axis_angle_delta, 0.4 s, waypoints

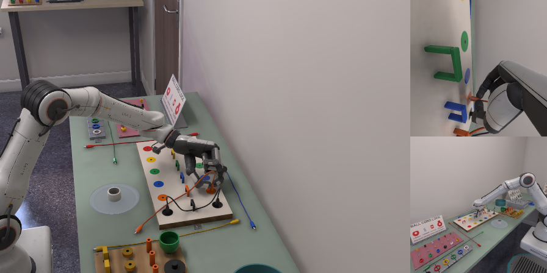R 705 120 44, 14 -81 -57, 99 13 6, 0, tips 22 53 155, 26 77 156, 9 64 89, -14 62 80, -31 59 72. Base. Camera 306 -1035 1002, 25 81 -53, 96 -28 4

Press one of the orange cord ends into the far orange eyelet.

position: -0.6 0.1 -1.8; rotation: -0.23 0.96 -0.14 0.6; gripper: 0.1; thumb: 0.7 2.6 -1.6; index: 0.6 -2.6 -1.6; middle: 0.0 0.0 0.0; ring: 0.0 0.0 0.0; little: 0.1 0.0 0.0
base: 0.0 0.0 0.0
